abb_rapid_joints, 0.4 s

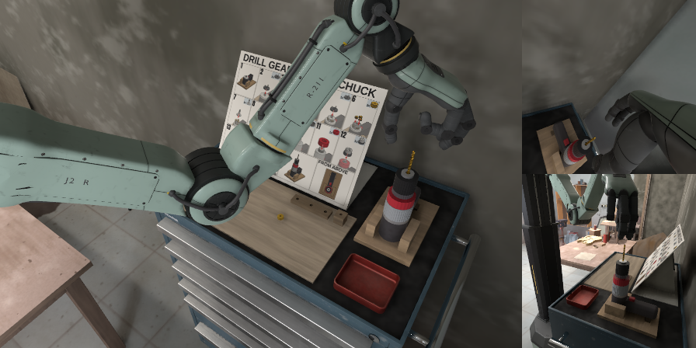R joints 25 49 90 -17 -105 20, 701 -330 299, 0 1 -100, 59 -81 0, 69, tips 20 12 149, 31 100 150, 8 100 150, -13 48 80. Torso joints 780. Base. Camera 130 -502 711, 53 52 -67, 67 -74 -5
MoveAbsJ [24.6,49.0,90.0,-17.5,-105.0,19.8], vmax, fine, tool0;
g_MoveTo 69.3;
Set_thumb [19.6,12.0,148.7];
Set_index [30.7,100.4,150.0];
Set_middle [7.9,100.3,149.8];
Set_ring [-13.1,48.1,80.1];
Set_torso [780.1];
Set_base [0.0,0.0,0.0];

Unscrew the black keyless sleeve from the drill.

MoveAbsJ [20.7,49.5,83.1,-28.3,-104.8,35.9], vmax, fine, tool0;
g_MoveTo 69.4;
Set_thumb [19.7,11.6,148.7];
Set_index [30.7,99.8,150.0];
Set_middle [7.9,100.6,149.9];
Set_ring [-13.1,48.0,80.1];
